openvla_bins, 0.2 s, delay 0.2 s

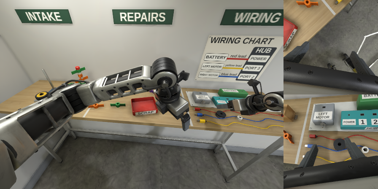R 429 57 568, -9 17 98, 99 -10 11, 72. L 121 80 425, 32 63 71, 49 53 -69, 110. Base. Camera 1341, 0 -80 -61

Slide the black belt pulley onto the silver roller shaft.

133 134 139 127 134 134 167 128 128 128 128 128 128 255 128 128 128
